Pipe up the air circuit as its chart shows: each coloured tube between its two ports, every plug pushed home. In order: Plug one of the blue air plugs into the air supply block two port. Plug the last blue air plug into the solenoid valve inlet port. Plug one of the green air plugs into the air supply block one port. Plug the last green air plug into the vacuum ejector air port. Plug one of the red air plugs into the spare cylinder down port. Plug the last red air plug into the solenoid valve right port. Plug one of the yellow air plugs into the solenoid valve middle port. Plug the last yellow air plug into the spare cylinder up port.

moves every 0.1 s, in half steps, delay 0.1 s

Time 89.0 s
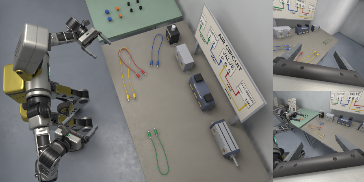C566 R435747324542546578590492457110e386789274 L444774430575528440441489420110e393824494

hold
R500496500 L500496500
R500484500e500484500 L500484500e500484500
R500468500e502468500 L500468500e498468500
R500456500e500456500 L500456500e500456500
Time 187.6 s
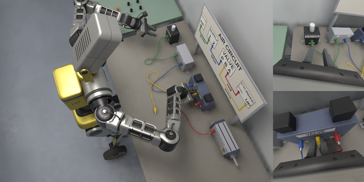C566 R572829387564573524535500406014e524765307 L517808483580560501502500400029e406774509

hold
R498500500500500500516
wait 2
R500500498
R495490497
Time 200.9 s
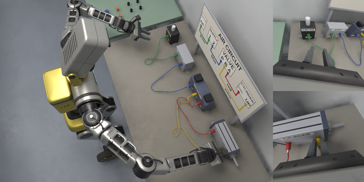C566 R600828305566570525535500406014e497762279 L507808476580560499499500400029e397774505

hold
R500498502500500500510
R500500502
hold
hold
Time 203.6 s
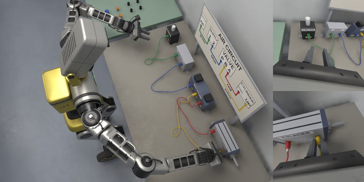C566 R600828305565571525536500407014e498763280 L507807476580560499499500400029e397774505

R517500506
R509500503
R500500500
R498500500
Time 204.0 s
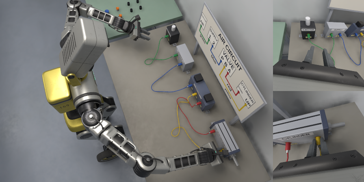C566 R600828305566571525535501407014e498763279 L507808476580560499499500400029e397774505

hold
hold
R507500503
R513500506
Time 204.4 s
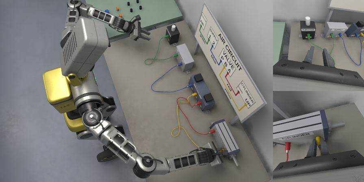C566 R600828305566571525535500406014e498763279 L507808476580560499499500400029e397774505

R519500507
R524500509
R524502509499506496500
R524504509499512494500
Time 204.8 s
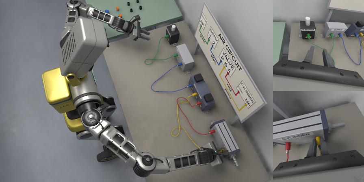C566 R600828305565572525535501406014e499763281 L507807476580560499499500400029e397774505

R524502509
hold
R513500504503496495500
R504498501503492495500
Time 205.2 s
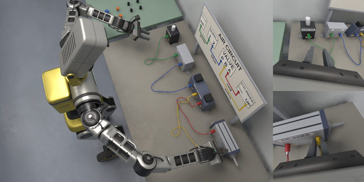C566 R600828305566572522532500405014e499763280 L507807476580560499499500400029e397774505

R504498501501494496500
hold
R505498503
hold
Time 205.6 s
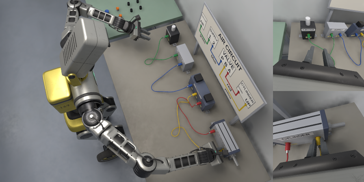C566 R600828305566571525535500406014e498763280 L507808476580560499499500400029e397774505

hold
R500498502
R498498500
hold
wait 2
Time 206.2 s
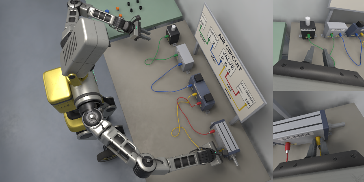C566 R600828305566571525535500406014e498763279 L508808476580560499499500400029e397774505

R498498500500498500516
hold
hold
hold
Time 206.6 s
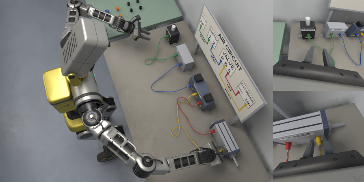C566 R600828305566571525536500407030e497763279 L507808476580560499499500400029e397774505

R496490499
R485470496
R470452490500502498540
R455438485500506498540
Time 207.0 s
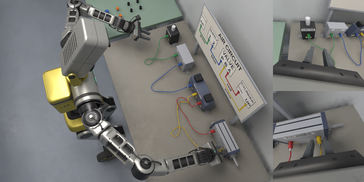C566 R597822304567570525535500406034e494760275 L507808476580560499499500400029e397774505

R442438491502510498540
R432448502501516496540
R430458508501520496536
R439466511501520494500
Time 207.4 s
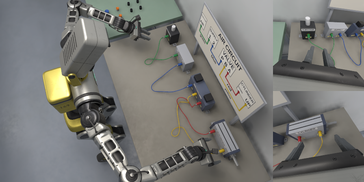C566 R583810304571568518525499403110e480757264 L507808476580560499499500400029e397774505

R451472509501516494500
R463478508499512496500
R476484504500508498500
R490494501
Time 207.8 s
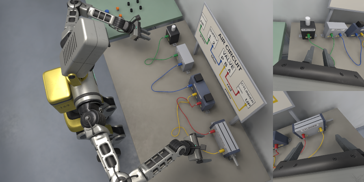C566 R574805305575565511515499401110e473758260 L507808476580560499499500400029e397774505

R498500500
hold
hold
hold
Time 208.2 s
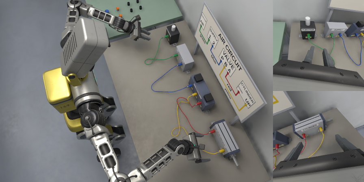C566 R574805305575565511515499401110e473759260 L507808476580560499499500400029e397774505

hold
hold
hold
hold
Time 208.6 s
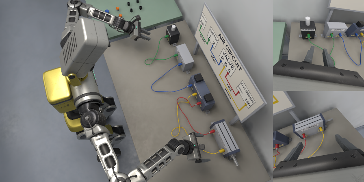C566 R574805305575565511515499401110e473759260 L507808476580560499499500400029e397774505

done
